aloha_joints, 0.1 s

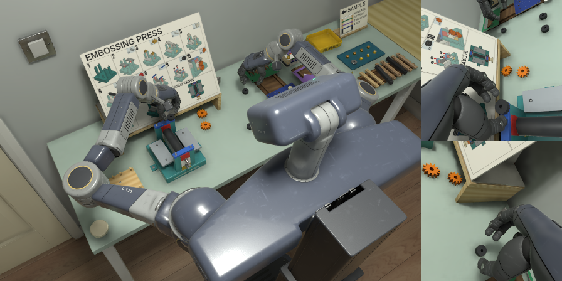R joints 55 72 -72 66 90 -70 -41, 591 -310 96, -1 0 -100, 70 71 -1, 37, tips 15 20 124, 24 73 125, 6 73 125, -10 40 66, -22 40 59. L joints 32 87 -82 76 100 -63 -26, 562 56 163, 0 0 -100, -40 92 0, 32, tips 18 -23 124, 25 -70 125, 5 -69 125, -10 -42 59, -22 -41 54. Torso joints 530. Base. Camera -208 359 1124, 50 -31 -81, -52 -85 0
[0.559, 1.516, -1.424, 1.323, 1.749, -1.103, -0.450, 0.34, 0.018, -0.023, 0.124, 0.025, -0.070, 0.125, 0.005, -0.069, 0.125, -0.010, -0.042, 0.059, -0.022, -0.041, 0.054, 0.954, 1.261, -1.248, 1.149, 1.566, -1.225, -0.716, 0.39, 0.015, 0.020, 0.124, 0.024, 0.073, 0.125, 0.006, 0.073, 0.125, -0.010, 0.040, 0.066, -0.022, 0.040, 0.059, 0.530, 0.000, 0.000, 0.000]

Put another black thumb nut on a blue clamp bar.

[0.635, 1.543, -1.389, 1.366, 1.779, -1.150, -0.455, 0.35, 0.016, -0.022, 0.124, 0.025, -0.071, 0.125, 0.006, -0.070, 0.125, -0.010, -0.041, 0.063, -0.021, -0.039, 0.058, 0.871, 1.229, -1.255, 1.005, 1.562, -1.160, -0.804, 0.39, 0.015, 0.020, 0.124, 0.024, 0.073, 0.125, 0.006, 0.073, 0.125, -0.010, 0.040, 0.066, -0.022, 0.040, 0.059, 0.530, 0.000, 0.000, 0.000]
